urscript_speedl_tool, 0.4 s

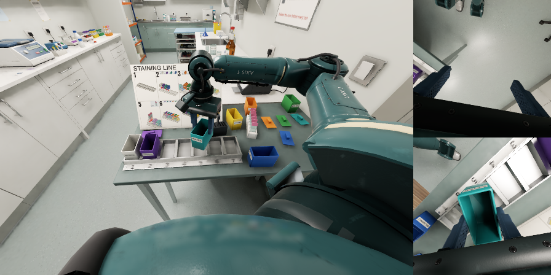R -15 324 376, 0 100 0, -92 0 39, 49. L -371 186 47, 0 100 0, -82 0 -57, 110. Base. Head -34 45. Camera 468, 0 70 71, 100 0 0

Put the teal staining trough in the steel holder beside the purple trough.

speedl(in_tool([0.068, 0.201, 0.010, -0.01, -0.01, -0.67]), a=5) # right
rq_move(154) # right
speedl(in_tool([0.000, 0.000, 0.000, 0.00, 0.00, 0.00]), a=5) # left
rq_move(0) # left
set_base([0.000, 0.000, 0.000])
set_head([0.00, 0.00])
